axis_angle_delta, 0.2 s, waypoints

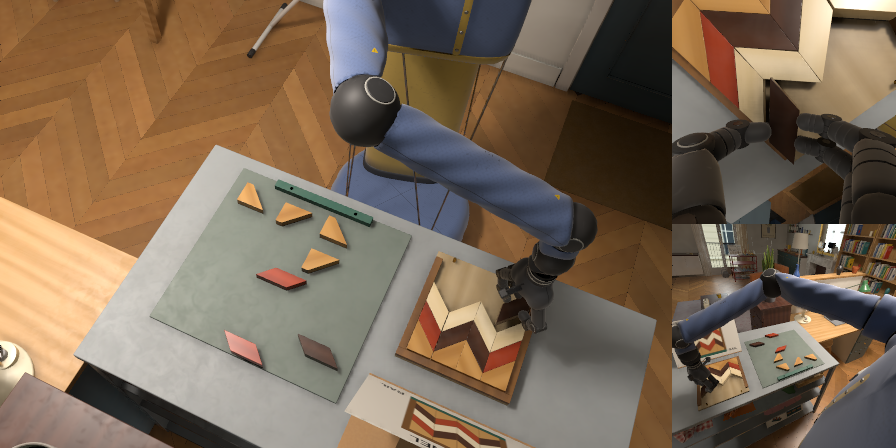R 703 280 66, 1 0 -100, -87 -50 0, 28, tips 0 -27 159, 15 24 160, -15 24 160. Camera 1303 -52 1411, -48 -7 -88, -18 98 2

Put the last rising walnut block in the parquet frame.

position: -0.1 1.0 0.0; rotation: 0.37 -0.53 0.76 0.7; gripper: 1.4; thumb: 0.0 0.6 -0.3; index: 0.0 -0.5 -0.2; middle: 0.0 -0.5 -0.2
